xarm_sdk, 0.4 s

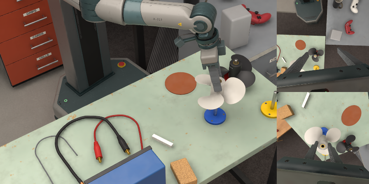R 847 -104 972, 17 15 -97, -64 77 0, 44. L 646 191 1133, 0 0 -100, 0 100 0, 128. Camera 1471 -934 1986, -55 44 -71, 67 74 -6
right.set_servo_cartesian([846.5, -103.9, 972.2, 180.0, 13.0, -140.0])
right.set_gripper_position(294)
left.set_servo_cartesian([646.0, 190.8, 1133.5, 180.0, -0.1, -180.0])
left.set_gripper_position(850)

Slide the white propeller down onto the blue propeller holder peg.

right.set_servo_cartesian([846.3, -103.8, 962.7, 180.0, 13.1, -140.0])
right.set_gripper_position(228)
left.set_servo_cartesian([645.8, 191.0, 1133.5, 179.9, 0.0, -180.0])
